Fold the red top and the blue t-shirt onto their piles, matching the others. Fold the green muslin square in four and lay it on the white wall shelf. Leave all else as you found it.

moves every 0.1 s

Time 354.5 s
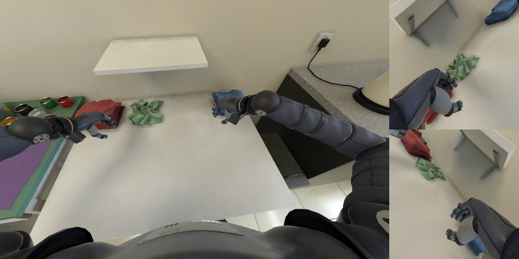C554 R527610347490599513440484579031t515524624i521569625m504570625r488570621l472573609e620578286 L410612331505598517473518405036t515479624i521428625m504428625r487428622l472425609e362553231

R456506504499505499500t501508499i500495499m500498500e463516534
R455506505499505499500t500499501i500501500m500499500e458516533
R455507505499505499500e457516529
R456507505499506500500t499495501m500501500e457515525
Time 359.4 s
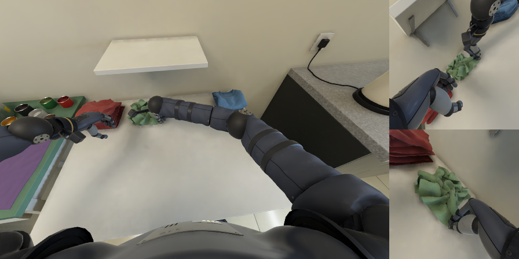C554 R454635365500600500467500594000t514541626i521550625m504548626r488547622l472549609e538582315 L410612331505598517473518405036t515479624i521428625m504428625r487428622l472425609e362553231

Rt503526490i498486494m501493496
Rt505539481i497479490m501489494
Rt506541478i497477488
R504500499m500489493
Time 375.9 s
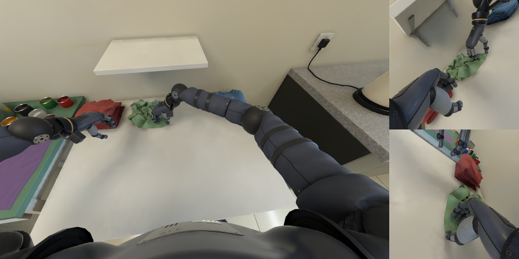C554 R458634360497600500401497516036t515521625i521572626m504571625r487572622l472574609e550580317 L410612331505598517473518405036t515479624i521428625m504428625r487428622l472425609e362553231

R498510501
hold
R500504500t500502500
Rt500502499
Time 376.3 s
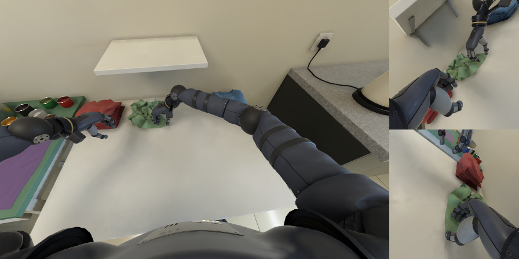C554 R457635361498600501401497515036t515521625i521572626m504571625r487572622l472574609e549580317 L409612331505598517473518405036t515479624i521428625m504428625r487428622l472425609e362553231

hold
Rt500506500i500495500m500496500r500496500l500496500
Rt500505500i500494500m500495500r500495500l500495500
Ri500494500m500495500r500495500l500495500
Rt500505500i500494500m500495500r500495500l500495500
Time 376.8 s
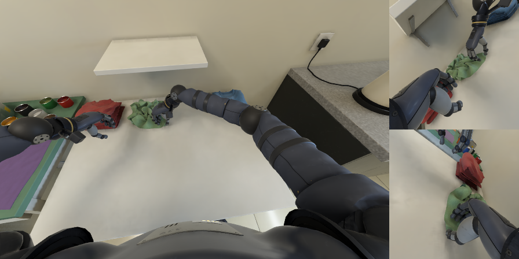C554 R457635361498600501401498515029t515524625i521567626m504568625r487568622l472570609e549580317 L409612331505598517473518405036t515479624i521428625m504428625r487428622l472425609e362553231

Rt500505500i500494500m500495500r500495500l500495500
Ri500494500m500495500r500495500l500495500
Rt500505500i500493500m500495500r500495500l500494500
Rt500505500i500494500m500495500r500495500l500494500
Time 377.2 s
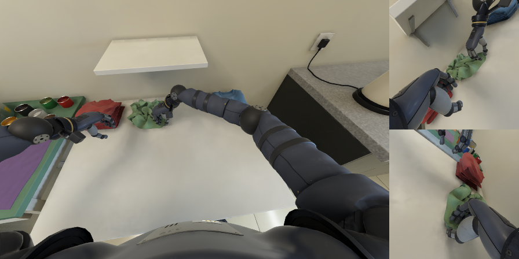C554 R457635361498600501401498515018t515528625i521560626m504561625r487562622l472563609e549580317 L409612331505598517473518405036t515479624i521428625m504428625r487428622l472425609e362553231

Rt500506500i500493500m500495500r500495500l500494500
Rt500506500i500493500m500495500r500495500l501494500
Rt500506500i500493499m500495500r500495500l501494500
Rt500506500i500493498m500495500r500495500l500494500
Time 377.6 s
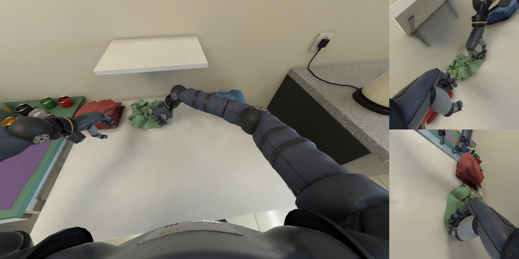C554 R457635361498600501401497515007t515533625i521553626m504556625r487557622l472557610e549580317 L409612331505598517473518405036t515479624i521428625m504428625r487428622l472425609e362553231

Rt500506500m500495500r500495500l500494500
Rt500507500m500495500r500494500l500495500
Rt500503499m500494499r500494500
Rt501508498m500498499
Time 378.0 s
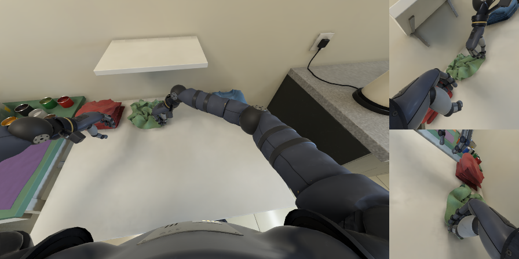C554 R457635361497600501401497515000t514536626i522549625m504550626r487550622l472550610e549580317 L409612331505598517473518405036t515479624i521428625m504428625r487428622l472425609e362553231

Rt501513496i499494498m500497498
Rt501514496
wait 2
R501504500
hold
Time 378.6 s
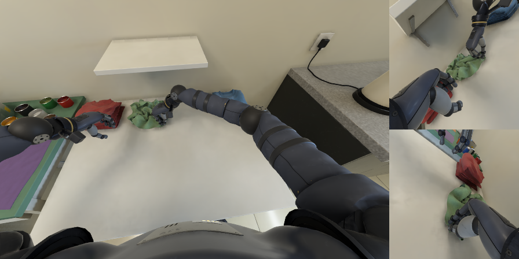C554 R457635361497600501401497515000t514537625i522549625m504549625r487547622l472549610e549580317 L410612331505598517473518405036t515479624i521428625m504428625r487428622l472425609e362553231

hold
R501500499
R503496498499501499500
R504490497499502499500
R506486495500503499500
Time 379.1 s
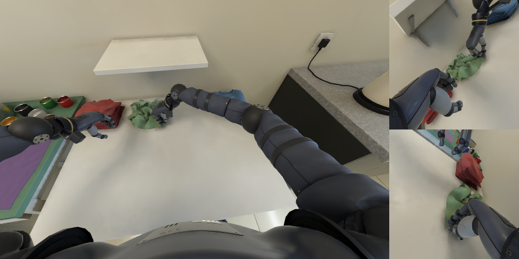C554 R458633360498600500401498517000t514538625i522549625m504549625r487547622l472549610e551578317 L410612331505598517473518405036t515479624i521428625m504428625r487428622l472425609e362553231

R508487494500504499500
R510491493500505499500
R512495493500505499500
R513496492499505500500
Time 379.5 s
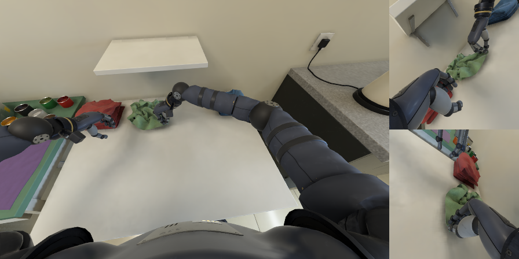C554 R463629357500600501403500523000t514538625i522549625m504549625r487547622l472549610e558576319 L410612331505598517473518405036t515479624i521428625m504428625r487428622l472425609e362553231

R515496492499506500500
R516497492500506500500
R514498493500504500500
R511500495500503500500e513496500
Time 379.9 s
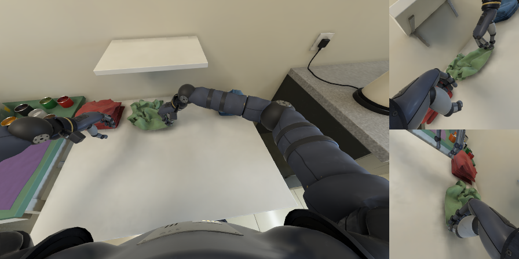C554 R469628354499600500405499531000t514538625i522549625m504549625r487547622l472549610e566576318 L409612331505598517473518405036t515479624i521428625m504428625r487428622l472425609e362553231

R506500497
hold
hold
hold
R504500498500501500500
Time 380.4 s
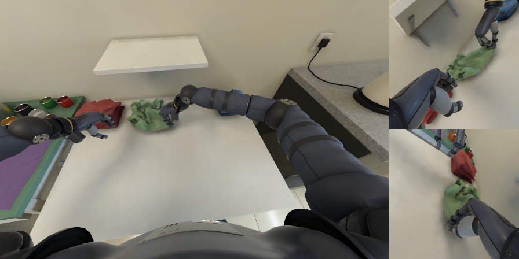C554 R470628353500600500405500532000t514538625i522549625m504549625r487547622l472549610e568575318 L410612331505598517473518405036t515479624i521428625m504428625r487428622l472425609e362553231

R508500495
R514501491500502500500
R519500487500503500500
R522500486500504500500
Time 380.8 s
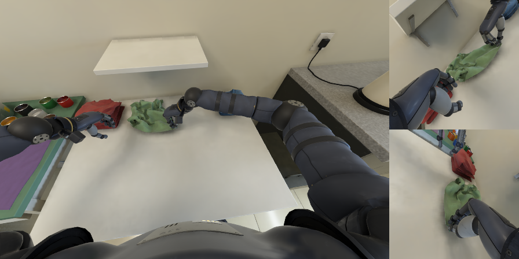C554 R476628350500600501406499535000t514538625i522549625m504549625r487547622l472549610e575575317 L410612331505598517473518405036t515479624i521428625m504428625r487428622l472425609e362553231

R523500485499504500500
R524500485499503499500
R524500485500503499500
R524500485500504500500
